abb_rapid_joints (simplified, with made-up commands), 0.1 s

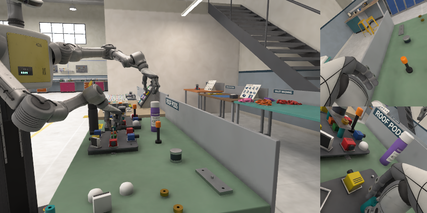R joints 47 10 -81 107 20 -69 48, 434 205 67, 1 2 -100, 54 84 2, 12, tips 16 33 134, 26 60 135, 6 62 136, -11 47 60. L joints 50 92 -61 124 66 -42 37, 586 392 258, 0 0 -100, -94 35 0, 45, tips 14 -20 134, 26 -81 136, 7 -82 136, -11 -43 71. Torso joints 764. Base. Camera 982 -786 349, -27 95 -15, 96 27 -1
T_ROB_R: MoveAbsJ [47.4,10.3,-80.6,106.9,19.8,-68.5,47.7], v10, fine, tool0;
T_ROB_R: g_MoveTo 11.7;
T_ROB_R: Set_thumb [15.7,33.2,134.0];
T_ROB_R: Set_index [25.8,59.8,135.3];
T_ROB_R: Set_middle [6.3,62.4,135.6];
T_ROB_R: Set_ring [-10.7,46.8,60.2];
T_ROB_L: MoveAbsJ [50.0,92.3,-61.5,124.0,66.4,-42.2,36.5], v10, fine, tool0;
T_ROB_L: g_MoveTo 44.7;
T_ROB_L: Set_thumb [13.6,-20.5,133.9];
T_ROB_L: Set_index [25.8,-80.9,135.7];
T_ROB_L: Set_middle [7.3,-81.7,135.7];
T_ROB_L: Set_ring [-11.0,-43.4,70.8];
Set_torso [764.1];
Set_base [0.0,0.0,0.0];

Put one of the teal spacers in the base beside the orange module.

T_ROB_R: g_MoveTo 0.0;
T_ROB_R: Set_thumb [15.2,34.1,133.5];
T_ROB_R: Set_index [25.8,59.8,134.9];
T_ROB_R: Set_middle [6.3,62.4,135.1];
T_ROB_L: Set_thumb [13.0,-19.7,134.6];
T_ROB_L: Set_index [25.8,-81.6,135.6];
T_ROB_L: Set_middle [7.7,-81.8,135.0];
T_ROB_L: Set_ring [-11.0,-44.0,70.2];
Set_base [0.0,-0.1,0.0];
